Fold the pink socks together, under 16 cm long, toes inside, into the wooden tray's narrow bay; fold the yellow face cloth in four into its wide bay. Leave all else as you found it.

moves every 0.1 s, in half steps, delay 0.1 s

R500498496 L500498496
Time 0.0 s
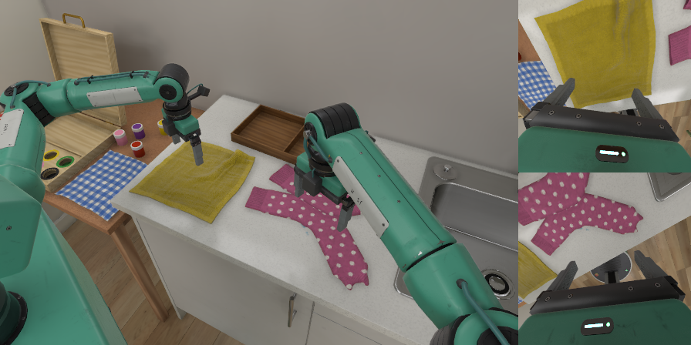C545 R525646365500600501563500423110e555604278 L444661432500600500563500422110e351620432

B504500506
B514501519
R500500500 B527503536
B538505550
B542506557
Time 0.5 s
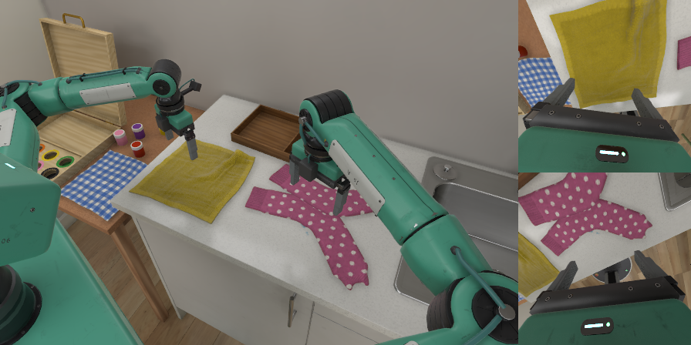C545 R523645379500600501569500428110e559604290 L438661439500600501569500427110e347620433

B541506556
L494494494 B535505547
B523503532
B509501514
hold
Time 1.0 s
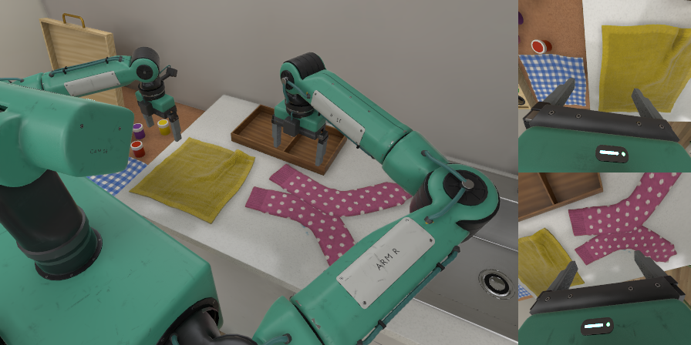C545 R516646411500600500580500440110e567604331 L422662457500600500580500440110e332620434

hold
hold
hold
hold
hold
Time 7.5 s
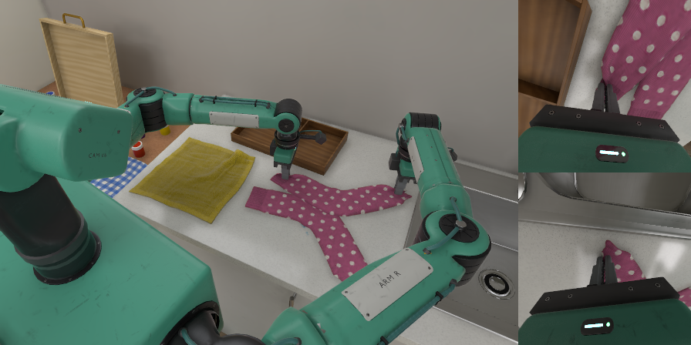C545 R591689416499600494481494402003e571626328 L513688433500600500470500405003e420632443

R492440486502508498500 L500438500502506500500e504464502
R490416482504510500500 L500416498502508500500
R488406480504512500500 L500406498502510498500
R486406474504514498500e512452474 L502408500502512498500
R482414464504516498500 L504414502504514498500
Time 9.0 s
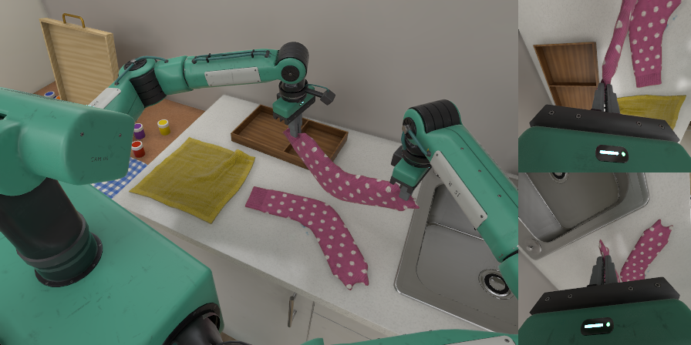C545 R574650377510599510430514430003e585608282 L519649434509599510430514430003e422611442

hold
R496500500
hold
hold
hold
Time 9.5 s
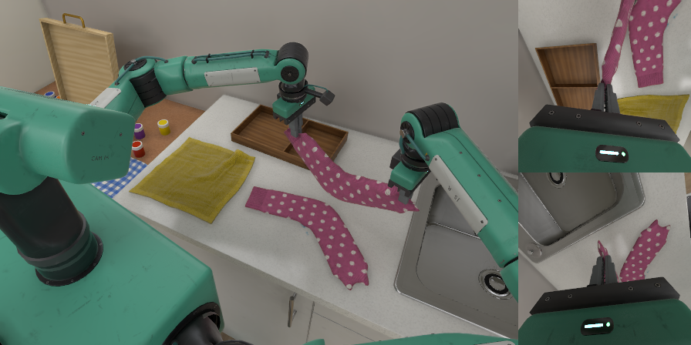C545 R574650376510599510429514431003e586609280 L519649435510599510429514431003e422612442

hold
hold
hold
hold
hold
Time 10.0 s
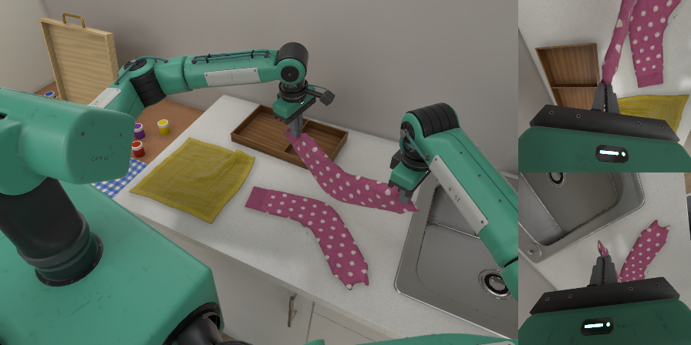C545 R574650376510599510429514431003e586609280 L519649435510599510429514431003e422612442

hold
hold
hold
R488508494504502498500 L492510496502502498500
R478520490506502494500 L484522492506502494500
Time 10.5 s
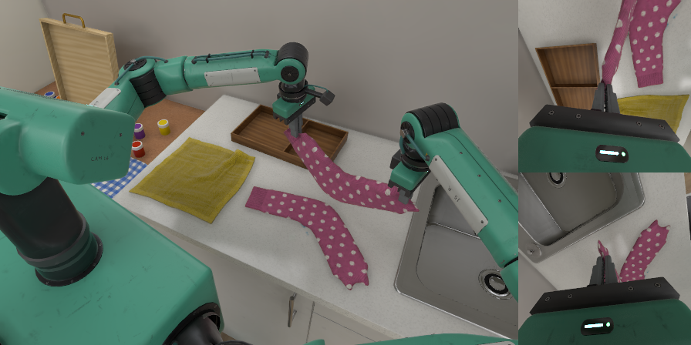C545 R574650376510599510429514431003e586609280 L519649434510599510429514431003e422612442

R468530484508502492500 L476530488508502492500
R462536482510502490500 L472536484508500490500
R460540476510500490500 L468540478508500490500
R460540472508500490500 L464540472510502490500
R460538468508500490500 L462538468508500492500
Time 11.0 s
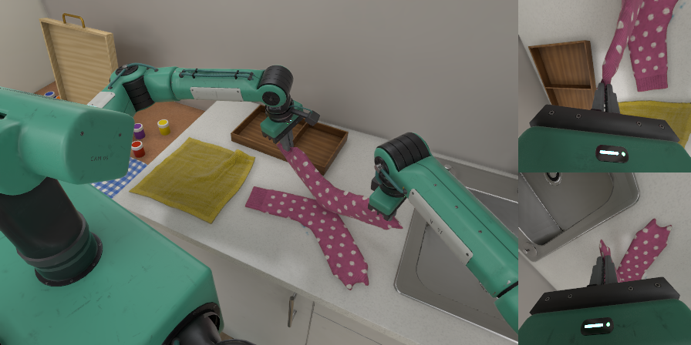C545 R565660371518597518430526434003e586613274 L513659430518597517430525434003e414617445

R460538466508500492500 L460538466508500492500e466516510
R462536466508500492500 L462538466508500492500
R462538468508502492500 L462538466508500492500
R464540470506500492500 L464540468506500492500
R466540470506500492500 L466540470506500492500
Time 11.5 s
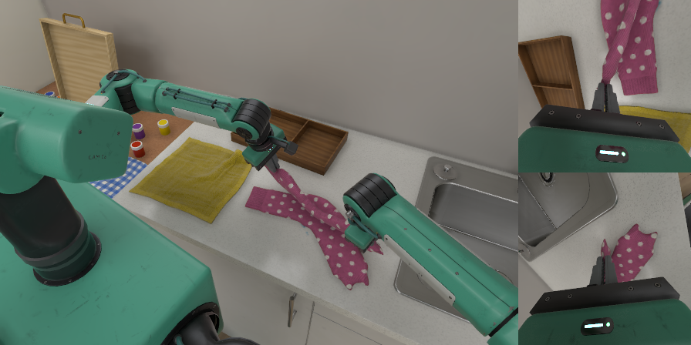C545 R555671362526593525432536436003e586617267 L503670421526593525432536436003e406622448

R468540472506500494500 L468540472506500494500
R470540474504500496500 L470538474504500496500
R474536478502500496500 L474538476502500496500
R476534480 L476536480502500498500
R480532482 L480532484
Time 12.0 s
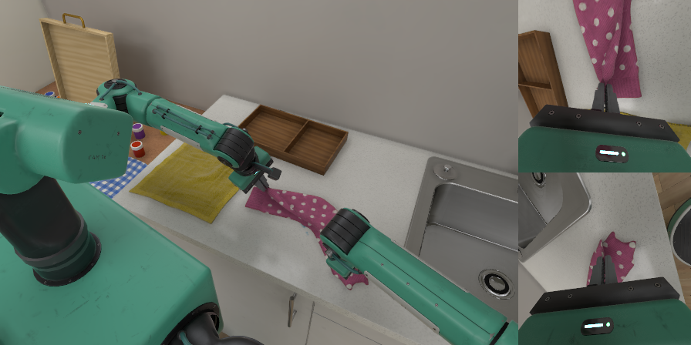C545 R548682355530591529434542438003e586622265 L496681414530591528434541438003e400629448

R484526486 L484524486
R490514492 L490512490
hold
hold
hold
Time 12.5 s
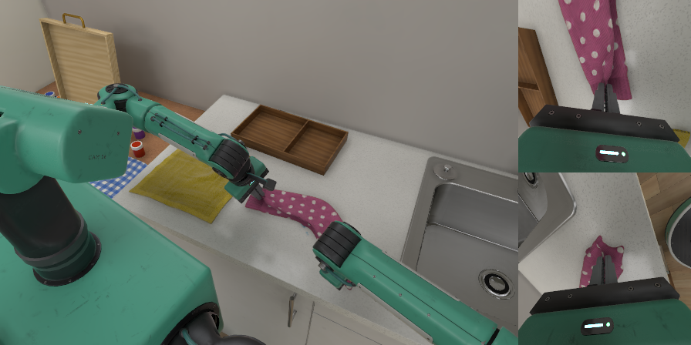C545 R545687353530591529434542438003e586625264 L494685412530591529434541438003e399632448

hold
hold
hold
R498498498 L498500500
hold
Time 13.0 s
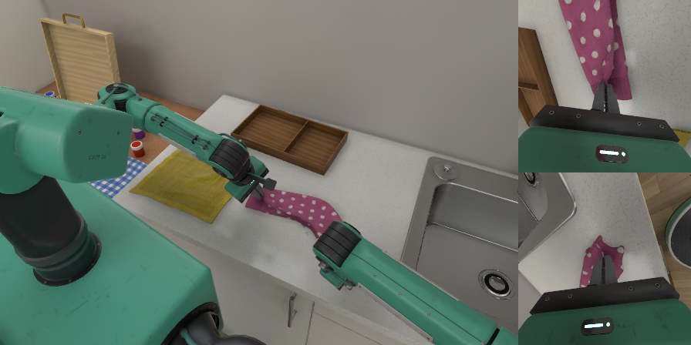C545 R546686353530591529434542438003e586625264 L494685412530591529434541438003e399632448

hold
R498498500500500500515 L498498500500500498515
hold
hold
hold
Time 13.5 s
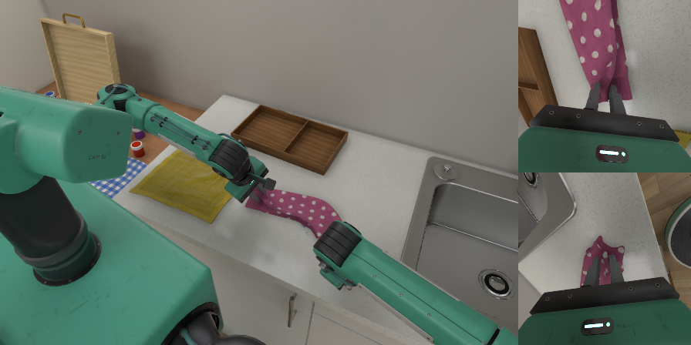C545 R546686353530591529434541438018e586625264 L494685412531591528434542438018e399632448

R494496496 L496498496500500502500
R484490488494500506500e502488502 L490494492496500506500
R476482480488498512500 L482488486492500508500
R472470478482492516500 L472480480488500512500e498480502
R472462478480486518500 L466470476484498516500
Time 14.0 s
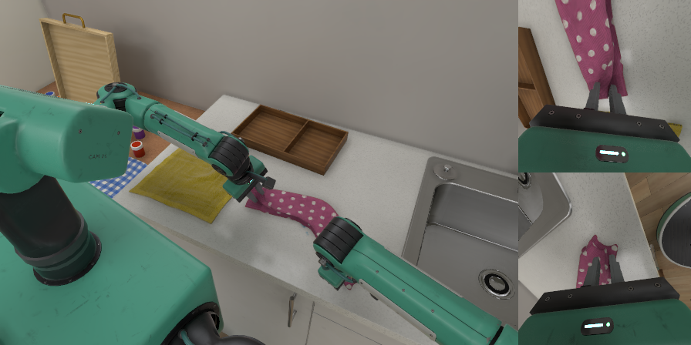C545 R542684350524594523432534434018e586623264 L491684410526593525432536436018e399631448

R482456486482478514500 L462458486484496516500
R492458494484472510505 L460450498484492516507
R498466502486468508500 L452450510486490514500
R500476506490466506506 L446456518488490510515
R502482508492466504500 L436466526490492508500
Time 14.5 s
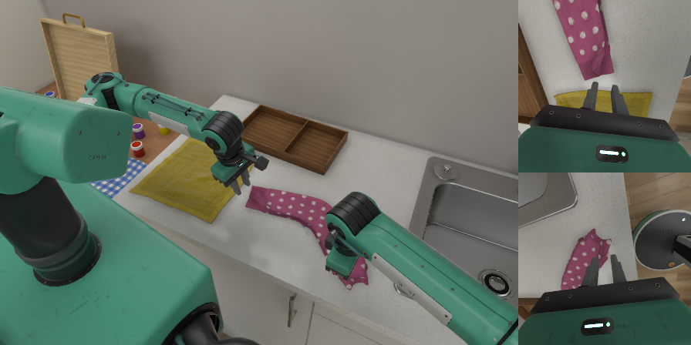C545 R540674348510599512448516416029e586618264 L481673409512598512433517428036e394624449

R504488508492466504507 L430474532492492508517
R506492508494464504500e500494506 L428482534494492506500
R508496508494464504507e500490506 L426486536494490506517
R508498508494466502500 L426488536494492506500
R508498510494466502508 L426488536494492506517
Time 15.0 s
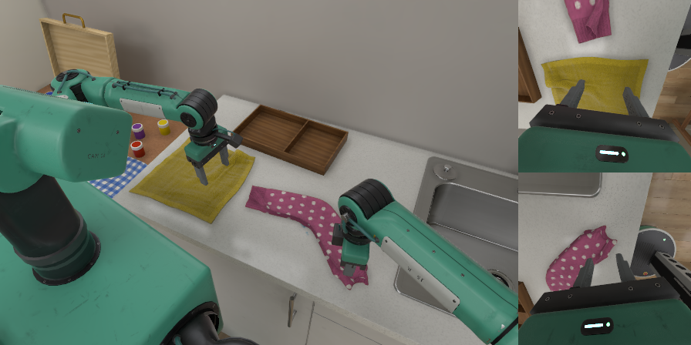C545 R542672350503600508478508403043e586616265 L462667418506600506438508422074e374622449

R508498510494464502500 L426486536496492506500e422488484
R508500510494464502507 L428486534496492506514
R510498508494466502500 L434486532496492504500
R510498508494466502506 L442490528496494504505
R510498508496468500500 L458492520496496504500
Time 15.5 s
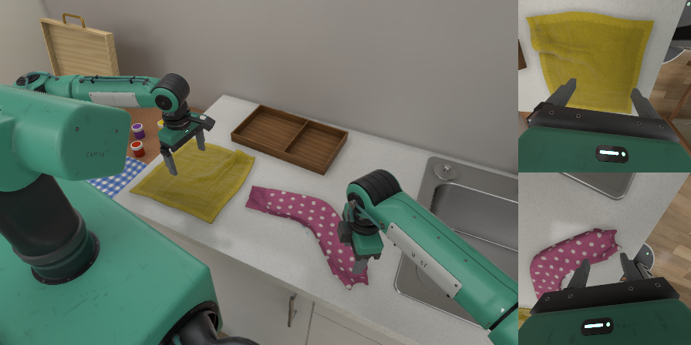C545 R545672353500600502511502401064e586616268 L443664427501600501444502417110e353620444

R506500506496474500500 L474494512
R504498502498486500500 L488496504500498502500
hold
R500498498
hold
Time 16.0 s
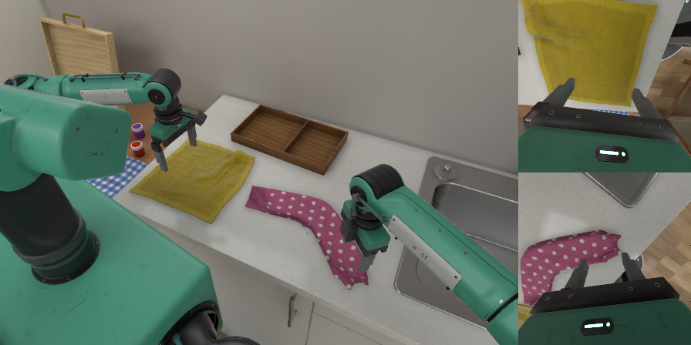C545 R546672355500600500526500403064e586616270 L438663430499600500445500416110e346620441

hold
hold
hold
R500500498
hold
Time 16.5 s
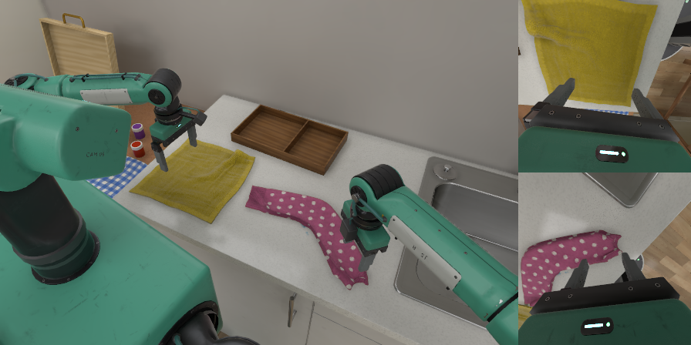C545 R546672355500600500526500403064e586616270 L438663430499600500445500416110e346620441

hold
R500500498
R500516496504498500500
R500534496506498502500
R500556494510496502500 L500498498
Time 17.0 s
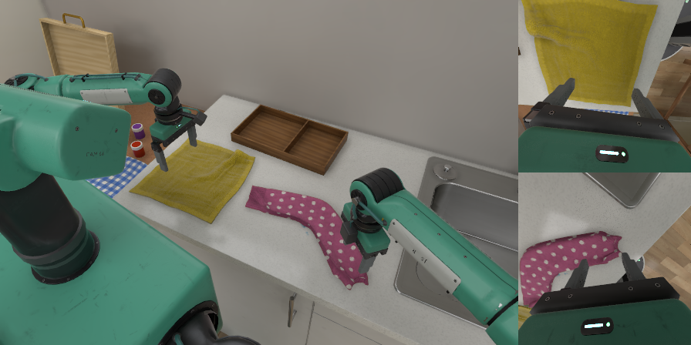C545 R546675355499600502527502404064e586617270 L438663430499600500445500416110e347620441

R502568494512496502500
R502560494508498502500
R500538498
R496518506502500500500
R494506514502500500490
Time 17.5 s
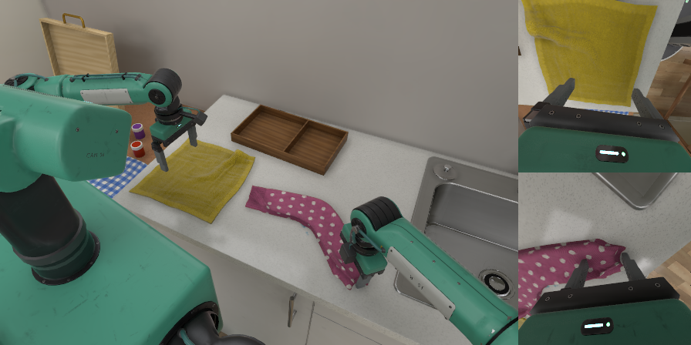C545 R547688354498600508528508404065e586623265 L438663430499600500445500416110e347620441

R494506518502500500490
R494506518500500500490
R492506518500500500490
R492506518502500500490
R494506518502500500490
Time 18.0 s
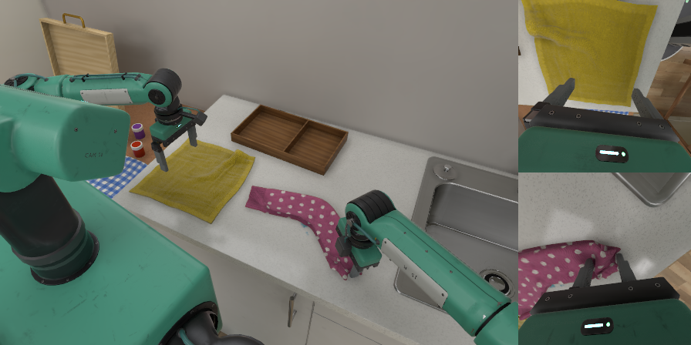C545 R545689359498600508529508405045e586624270 L438663430499600500445500416110e347620441

R494506516502500502490
R496506510502500502490
R498504502502500500490
R498504500500500500490
R498504498500500500490
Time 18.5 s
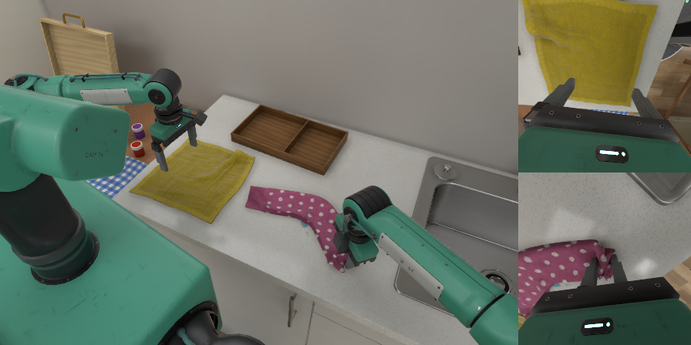C545 R544689362498600509529509405020e586624273 L438663430499600500445500416110e347620441

R498504498500500500490
R500504496500500500492
R500504496500500500495
hold
hold
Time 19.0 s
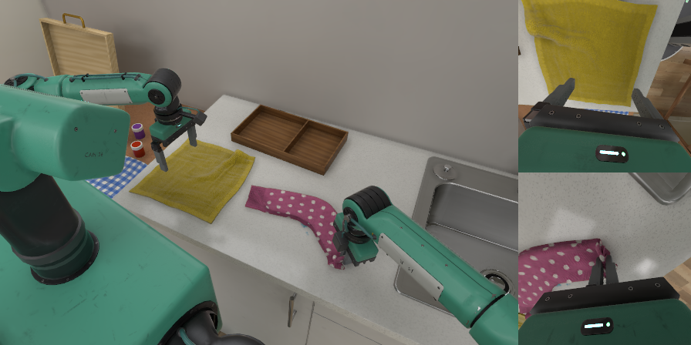C545 R544689362497600509529510405006e586624273 L438663430499600500445500416110e347620441

hold
hold
hold
hold
hold
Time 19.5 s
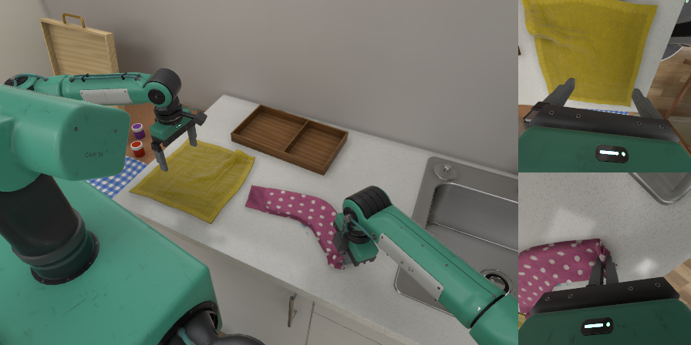C545 R544689362497600509529510405006e586624273 L438663430499600500445500416110e347620441

hold
hold
R496490500494496498500e502486518
R494472506490492498500
R488450518488486496500
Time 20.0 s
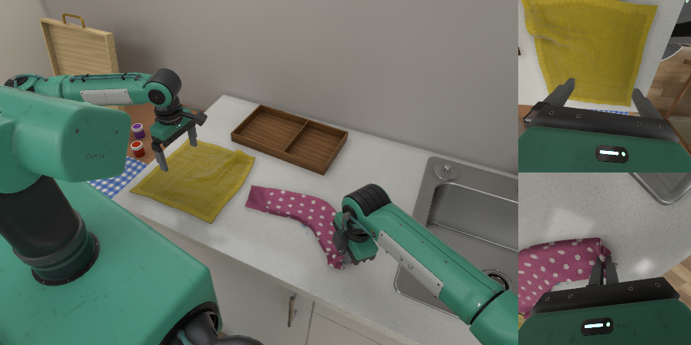C545 R544687362498600507531507405006e586623274 L438663430499600500445500416110e347620441

R480434530490480496500
R468434544492476498500
R462442558496476498500
R458458568500476498500
R454474574500478500500
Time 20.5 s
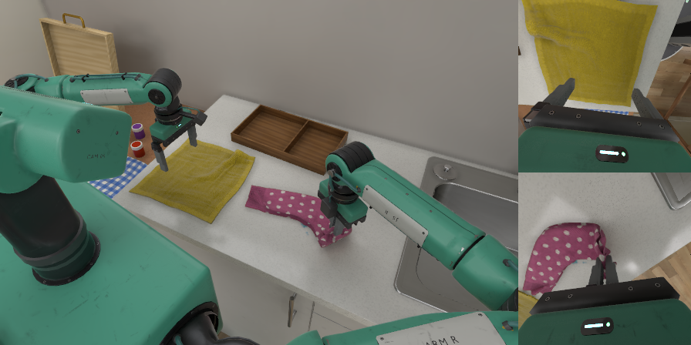C545 R537672374500600500549500413006e585616292 L438663430499600500445500416110e347620441

R454494572500478500500e474492592
R456510570502476500500
R460526562502476500500
R466538552502478502500
R474546540502480500500
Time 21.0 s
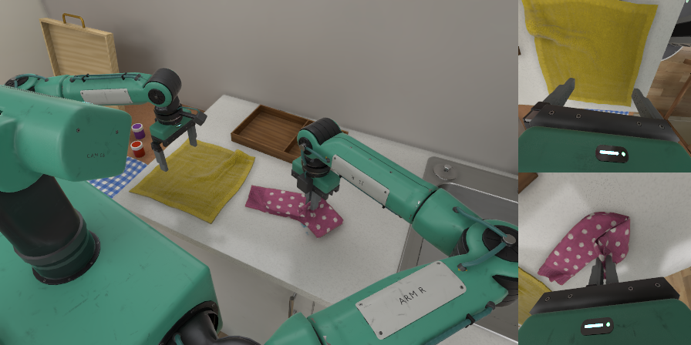C545 R525674393500600499566499425006e578615314 L438663430499600500445500416110e347620441

R480548530502482500500
R486544520500484500500
R492532512500488500500
R496518504
R498504500502498500500
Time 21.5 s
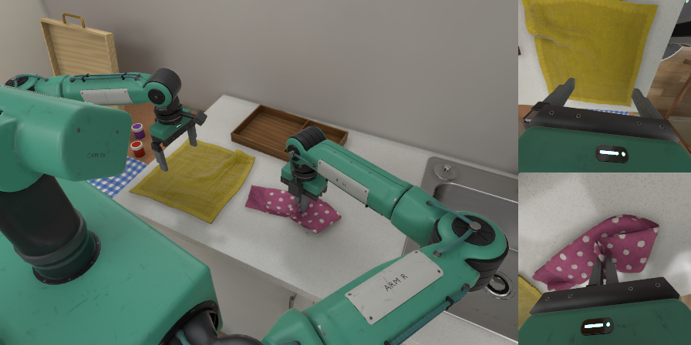C545 R520685400500600499576500435006e574622323 L438663430499600500445500416110e347620441

hold
R500498498
hold
hold
hold
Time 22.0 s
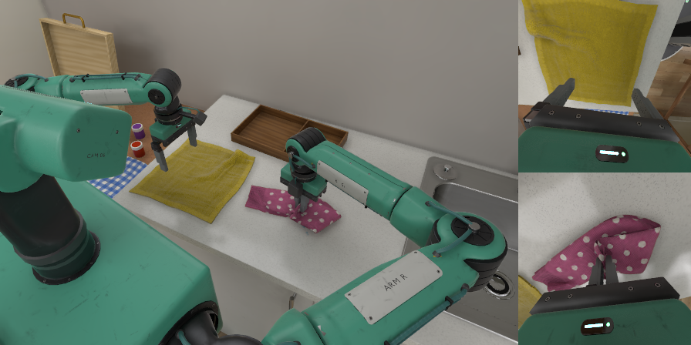C545 R520686400500600500576500435006e574622324 L438663430499600500446500416110e347620441

hold
hold
hold
hold
hold
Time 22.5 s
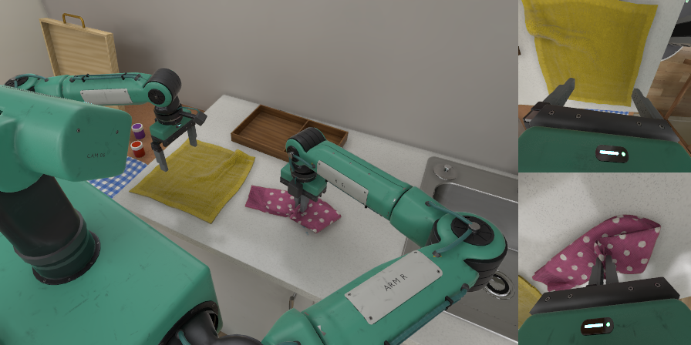C545 R520685400500600500576500435006e574622324 L438663430499600500445500416110e347620441

hold
hold
hold
hold
hold
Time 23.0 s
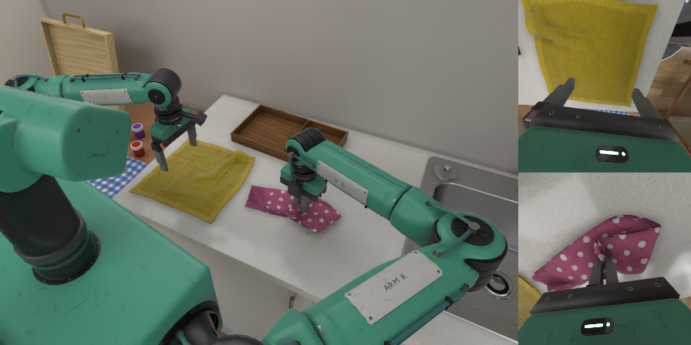C545 R520685400500600500576500435006e574622324 L438663430499600500445500416110e347620441

hold
hold
hold
hold
hold
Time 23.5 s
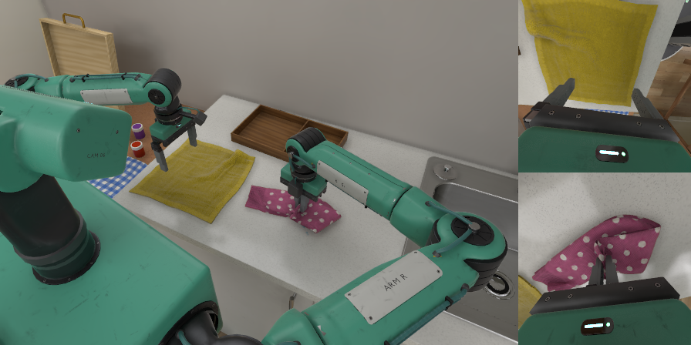C545 R520685400500600500576500435006e574622324 L438663430499600500445500416110e347620441

hold
hold
hold
R500498498500498500524
hold
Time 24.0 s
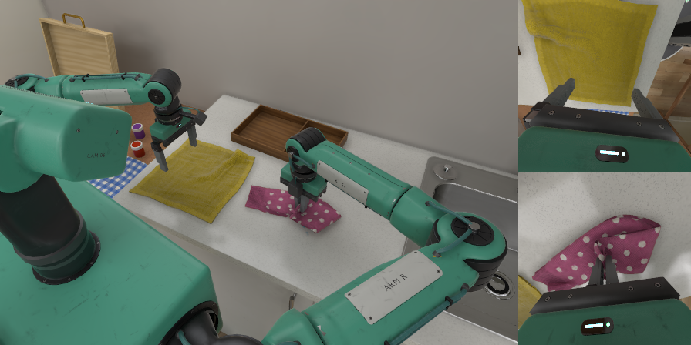C545 R520685400500600500576500435006e574622324 L438663430499600500445500416110e347620441

R500498498500500500500
hold
hold
R504490492
R510478488
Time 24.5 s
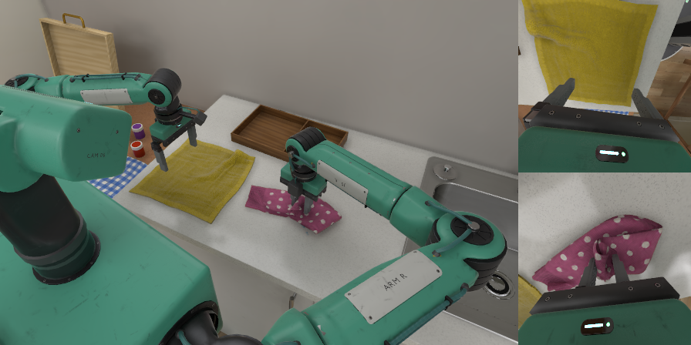C545 R520685400500600500576500436030e574622324 L438663430499600500445500416110e347620441

R506458490500492500500
R492440494500484500508
R466444508500478500500
R438462524500476500512e472478548
R420482536500476500500e458484566
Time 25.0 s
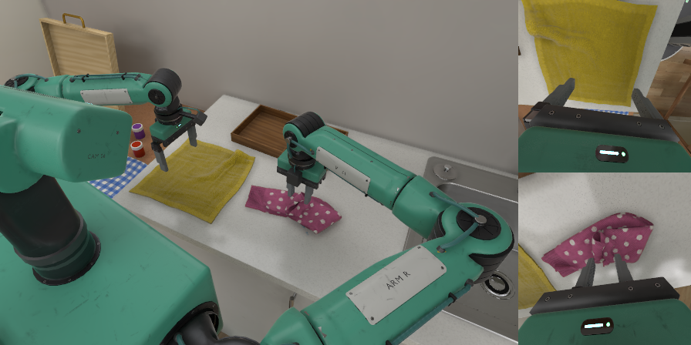C545 R517674400500600500584500446045e573617324 L438663430499600500445500416110e347620441

R414492542500478500508 Le500494500
R416498540500480500500
R420498536500482500500
R438500526500486502500
R460498516502490502500
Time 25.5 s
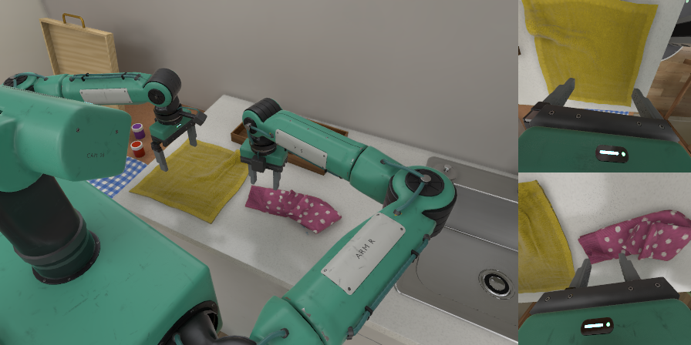C545 R494672411501600499593499463054e560614342 L438663430499600500445500416110e347619441

R482498506
R494498500502498500503
hold
R500498498500500500500
hold
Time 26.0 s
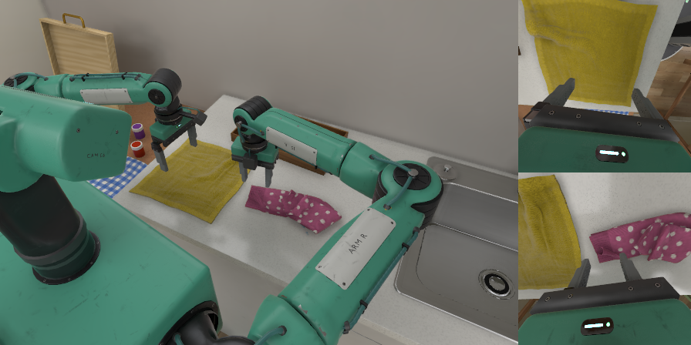C545 R491672412500600500594500466057e556614346 L438663430499600500445500416110e347619441

hold
hold
hold
hold
R502498496
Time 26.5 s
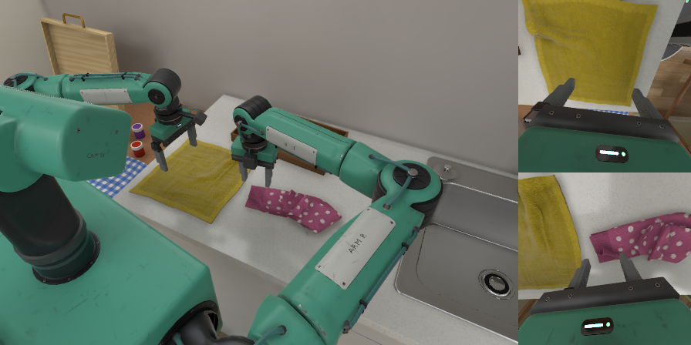C545 R490672413500600500594500466057e556614346 L438663430499600500446500416110e347619441

R502498494
hold
hold
R502516498498498496500
R502536498498496492500
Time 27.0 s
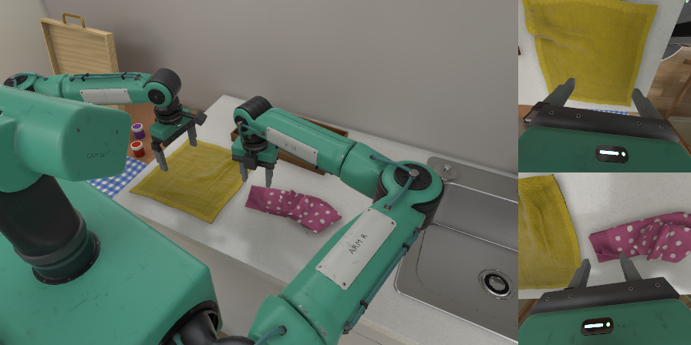C545 R491672412500600500594500466057e557614346 L438663430499600500445500416110e347619441

R504558496496494488500
R506568496496492486500
R504558496498494490500
R502538496
R510518494
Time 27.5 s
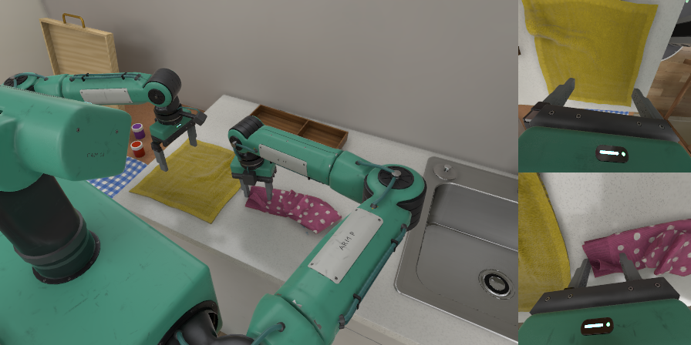C545 R492688412510599497595490471057e553620349 L438663430499600500446500416110e347619441

R518510490500500500490
R524510490498500498490
R526510490498500498490
R524512490498502498490
R524512490498502498490
